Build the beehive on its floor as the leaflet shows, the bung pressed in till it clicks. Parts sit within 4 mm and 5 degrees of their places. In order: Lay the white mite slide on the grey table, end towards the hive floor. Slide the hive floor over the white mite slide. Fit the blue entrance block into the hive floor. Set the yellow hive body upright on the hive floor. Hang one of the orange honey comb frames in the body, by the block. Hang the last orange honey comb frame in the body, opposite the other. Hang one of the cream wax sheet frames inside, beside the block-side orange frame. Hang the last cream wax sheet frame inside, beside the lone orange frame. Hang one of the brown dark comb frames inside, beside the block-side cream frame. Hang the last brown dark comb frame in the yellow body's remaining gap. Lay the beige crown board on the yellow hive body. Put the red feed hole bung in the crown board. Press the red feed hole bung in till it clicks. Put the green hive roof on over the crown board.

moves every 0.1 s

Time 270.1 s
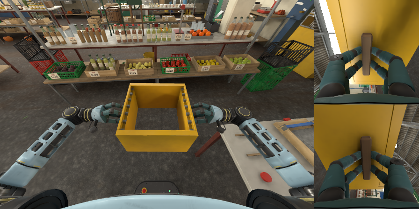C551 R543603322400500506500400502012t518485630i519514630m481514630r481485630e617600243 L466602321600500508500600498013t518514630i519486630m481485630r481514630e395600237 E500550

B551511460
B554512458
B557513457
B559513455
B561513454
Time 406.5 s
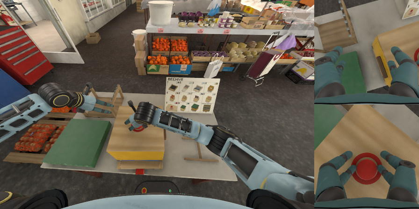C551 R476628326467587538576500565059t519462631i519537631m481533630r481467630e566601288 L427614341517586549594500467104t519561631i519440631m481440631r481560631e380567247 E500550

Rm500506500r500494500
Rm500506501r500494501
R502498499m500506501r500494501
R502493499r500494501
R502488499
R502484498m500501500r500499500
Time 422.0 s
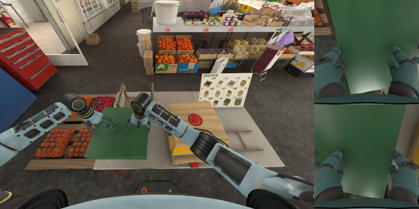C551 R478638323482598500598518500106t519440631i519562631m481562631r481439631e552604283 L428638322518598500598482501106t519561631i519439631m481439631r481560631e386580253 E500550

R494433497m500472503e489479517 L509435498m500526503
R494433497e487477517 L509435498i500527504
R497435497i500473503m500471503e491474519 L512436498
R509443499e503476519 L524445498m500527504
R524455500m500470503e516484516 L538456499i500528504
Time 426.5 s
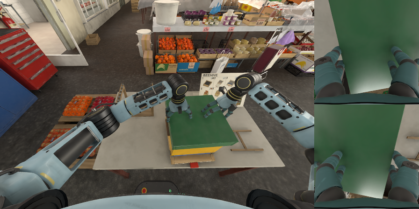C551 R583623335481598498598519507104t519440631i519560631m481560631r481439631e622577265 L533623331517598501598483509104t519561631i519440631m481440631r481560631e456583297 E500550

R489510498 L507508497
R489505498
hold
hold
R493499497t500496500i500473505m500468505r500497501 L505497497t500503500i500529505m500530505r500503500
R497499498t500494500i500476506m500471506r500494500 L503497497t500506500i500526506m500526506r500506500
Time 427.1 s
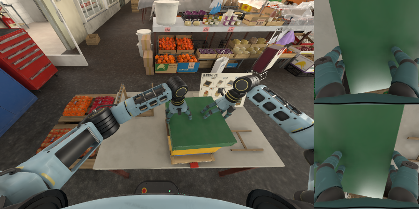C551 R584625335481598498598519508106t519437631i519559632m481559632r481438631e622578265 L533625331517598501598483509106t519562631i519441632m481440632r481562631e456584296 E500550

R503499498i500478506m500473506r500495500 L499497497t500505500i500524507
R507500499i500480506m500475506 L494498497i500522506m500523506
R510500499i500483504m500478504 L490499497i500520505m500520505
R512499500i500488503m500483503 L487499497i500515503m500516503
R512492500i500494501m500490502 L486492498i500509502m500510502
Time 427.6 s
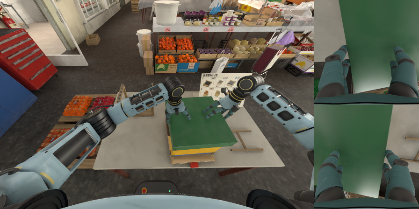C551 R588625336480598498598520508097t519434631i519546637m481546637r481434631e623577265 L530625331519598502598481509097t519566631i519453637m481453637r481566631e453585297 E500550

R511482500501499501500i500501500m500497501e504490498 L484482499500501499500i500503500m500503500e485494504
R511467500504499500500i500512497m500504499 L477469499501501500500i500496499m500496499
R510456501507497499500i500518495m500517496 L468462499503502500500i500484495m500485496
R507448503512496498500i500517495m500520494 L457462500505503501500i500481494m500481495
R503447505515494497500i500512496m500518495 L447465502506504501500i500484495m500483495
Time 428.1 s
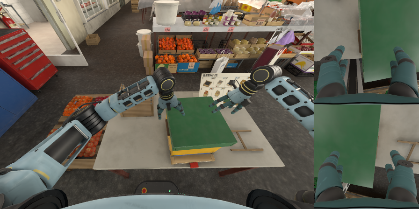C551 R592611337480598506597519513112t519434631i519562633m481558634r481434631e625572262 L519613331519598505598481506109t519566631i519441633m481442634r481566631e443583298 E500550

R499451505517494497500m500511496 L440471504508505502500i500490497
R497458505517493497500 L436476504509506502500
R496467504515494498500 L434479505509506503500e446491490
R496476503512495498500 L433479505509506503500
R497485502 L433479505510507503500
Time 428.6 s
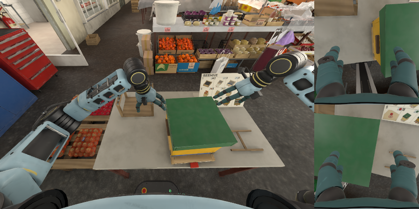C551 R592597340482596523596512523112t519434631i519566632m481566631r481434631e628566258 L497604333518597515598483497112t519566631i519434631m481434631r481566631e423580295 E500550

L433480505510507503500
L435481505509506503500
L438482504509506503500
L448484503507505502500
L460488502506504502500
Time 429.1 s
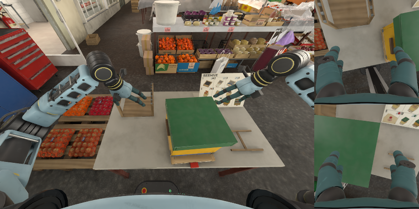C551 R592595341482595526596511525112t519434631i519566632m481566631r481434631e629566258 L472597335516595526598487486112t519566631i519434631m481434631r481566631e404577285 E500550

R500499498 L475493501
hold
hold
hold
L499499499
hold
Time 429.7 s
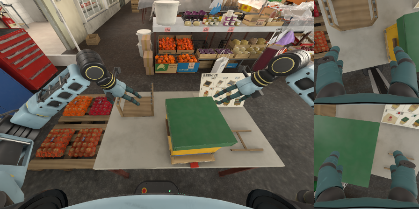C551 R592595340482595526596511525112t519434631i519566632m481566631r481434631e629565258 L466595336516595528598489484112t519566631i519434631m481434631r481566631e400575282 E500550

hold
hold
hold
R498499499 L498500499
hold
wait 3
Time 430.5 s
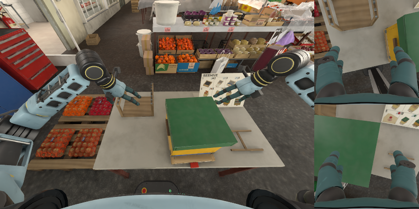C551 R592595340482595526596511525112t519434631i519566632m481566631r481434631e629566258 L466595336516595528598488484112t519566631i519434631m481434631r481566631e400575281 E500550

R498506497498501501500t500505500i500495500m500495500r500506501
R497514496494503501500
R496524494489505502500r500505500
R495533492485506502500t500503501i500495502m500494502r500506502
R494539491482507502500t500517503i500474503m500474503r500526503
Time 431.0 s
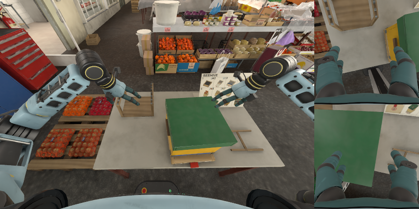C551 R590603339481597515597516518103t519440632i519559633m481559632r481442632e628568260 L466595336516595528598489484112t519566631i519434631m481434631r481566631e400575282 E500550

R493543490481507502500t500507501i500490502m500489502r500510502
R493544491484505501500t500516502i500475501m500474501r500525501
R493543493488504501500t500491498i500514497m500514497r500486497
R492540495
R492535496t500488497i500518496
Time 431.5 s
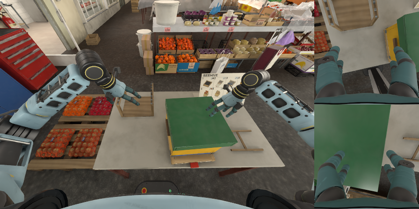C551 R588620336480598498598520509096t519443632i519555633m481554633r481446633e624575264 L466595336516595528598489484112t519566631i519434631m481434631r481566631e400575281 E500550

R491524497
R490513498
R490505498
R492501498
hold
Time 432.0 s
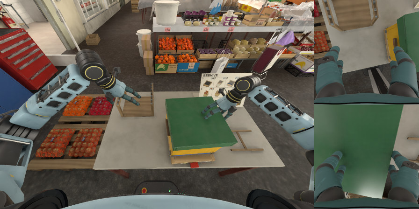C551 R585625335480598498598520509105t519440631i519560631m481561631r481440632e623577265 L466595336516595528598489484112t519566631i519434631m481434631r481566631e400575281 E500550

R496499499
Rm500499500
Ri500499501
Ri500498501m500498500
Rm500497500
Ri500497501m500497501
Ri500496501m500496501
R497499498
Rm500496501
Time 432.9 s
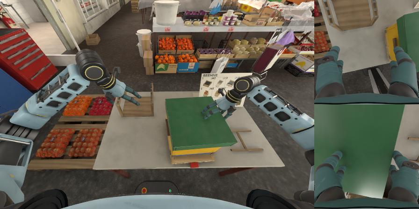C551 R584625335480598498598520509105t519440631i519561631m481561630r481440632e622578265 L466595336516595528598489484112t519566631i519434631m481434631r481566631e399575281 E500550

R496499498i500496501m500496501
Rm500496501
R499499499i500496502m500496502
R507499500
R517496500t500495500i500502502m500502502r500494500
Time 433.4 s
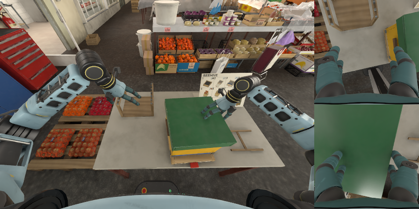C551 R584625335480598498598520509104t519440631i519560632m481560631r481440632e623578265 L466595336516595528598489484112t519566631i519434631m481434631r481566631e400575281 E500550

R524483501t500494500i500505501m500505501
R529469501i500507499m500507499
R530456501e506481500
R529448501
R528445501
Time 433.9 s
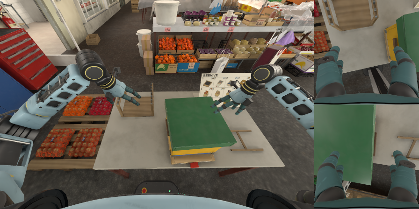C551 R596611337480598499598520509112t519434631i519566632m481566631r481434632e625572264 L466595336516595528598489484112t519566631i519434631m481434631r481566631e400575281 E500550

R526446500
R522453500
R517463500
R510477499
R505488499
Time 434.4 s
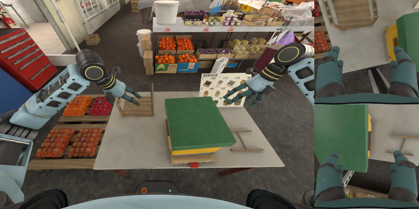C551 R603596337480598498598520509112t519434631i519566631m481566631r481434632e625567266 L466595336516595528598489484112t519566631i519434631m481434631r481566631e400575281 E500550

hold
hold
hold
hold
hold
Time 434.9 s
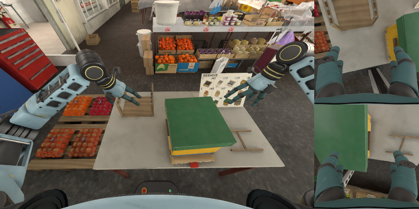C551 R604595337480598498598520509112t519434631i519566631m481566631r481434632e625567266 L466595336516595528598489484112t519566631i519434631m481434631r481566631e400575281 E500550

hold
hold
hold
hold
hold
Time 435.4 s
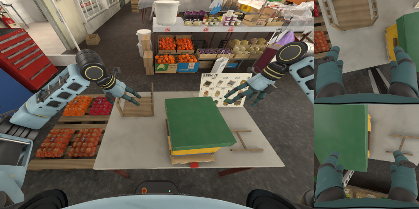C551 R604595337480598498598520509112t519434631i519566631m481566631r481434632e625567266 L466595336516595528598489484112t519566631i519434631m481434631r481566631e400575281 E500550

done
